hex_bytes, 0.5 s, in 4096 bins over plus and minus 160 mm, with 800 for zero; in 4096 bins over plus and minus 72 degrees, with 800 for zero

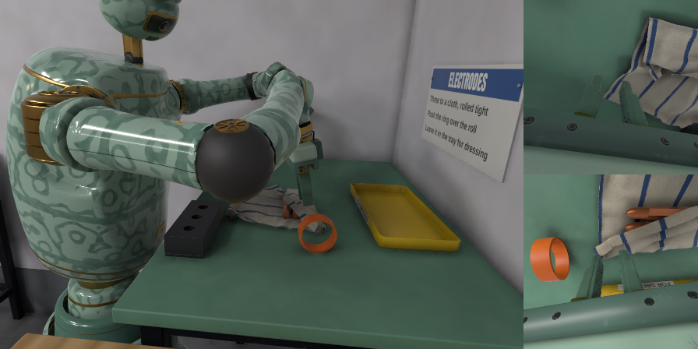R 97 252 663, 21 98 4, -13 -1 99, 23. L 46 241 921, 1 100 0, -2 0 -100, 26. Base. Camera 1184, 1 30 95, 100 -3 0

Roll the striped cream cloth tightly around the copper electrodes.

7CA7EB8297FB7D97E4C97800800800800800800C2B800800800
